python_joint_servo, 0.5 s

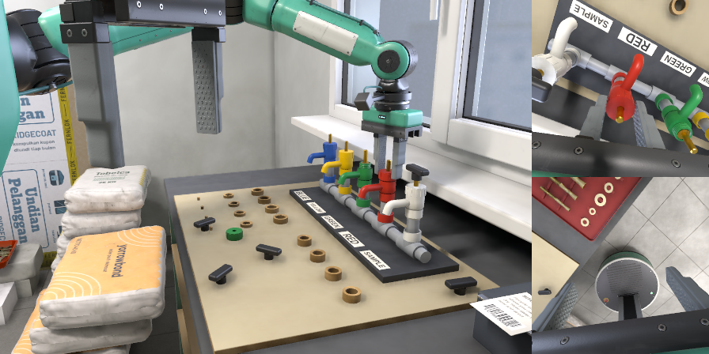R joints 107 23 -89 95 -73 96 -107, 557 -38 343, 0 0 -100, 0 -100 0, 110. L joints -57 123 33 76 115 -68 -118, 620 570 162, 0 1 -100, -84 55 0, 33. Torso joints 635. Base. Camera 760 -305 403, -40 87 -28, 91 41 -2
right.servo_j([1.872, 0.397, -1.550, 1.660, -1.282, 1.681, -1.860])
right.gripper.move(0.110)
left.servo_j([-0.995, 2.144, 0.571, 1.329, 2.004, -1.183, -2.060])
left.gripper.move(0.033)
torso.move(0.635)
base.move(0.000, 0.000, 0.000)

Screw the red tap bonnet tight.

left.servo_j([-1.016, 2.130, 0.607, 1.328, 1.983, -1.194, -2.685])
left.gripper.move(0.028)
